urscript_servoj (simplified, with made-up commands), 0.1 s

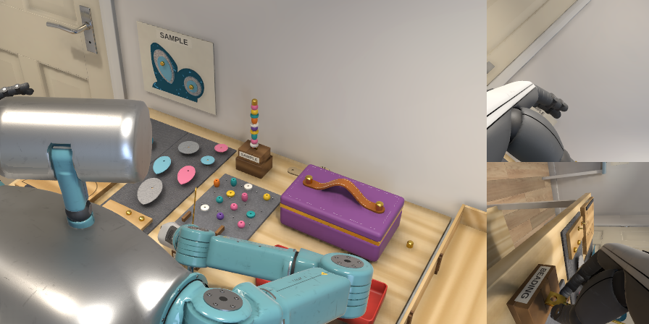R joints 78 21 -96 126 14 -65 13, 428 60 50, 68 2 -73, 1 100 3, 4, tips 15 34 124, 15 61 125, 6 45 63. L joints 1 22 75 134 114 -69 50, 323 391 347, 48 -87 10, -83 -49 -26, 96, tips 15 12 123, 21 -106 124, 4 -106 125. Torso joints 227. Base. Camera -341 -551 1026, 68 41 -61, 52 -85 0
right: servoj([1.3630, 0.3699, -1.6784, 2.2037, 0.2377, -1.1302, 0.2311])
right: rq_move(244)
right: set_thumb([0.015, 0.034, 0.124])
right: set_index([0.015, 0.061, 0.125])
right: set_middle([0.006, 0.045, 0.063])
left: servoj([0.0191, 0.3881, 1.3172, 2.3454, 1.9839, -1.2092, 0.8773])
left: rq_move(0)
left: set_thumb([0.015, 0.012, 0.123])
left: set_index([0.021, -0.106, 0.124])
left: set_middle([0.004, -0.106, 0.125])
set_torso([0.227])
set_base([0.000, 0.000, 0.0000])

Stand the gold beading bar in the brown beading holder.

right: servoj([1.3390, 0.3654, -1.7051, 2.2200, 0.1414, -1.1552, 0.2279])
right: rq_move(255)
right: set_thumb([0.017, 0.054, 0.117])
right: set_index([0.018, 0.041, 0.118])
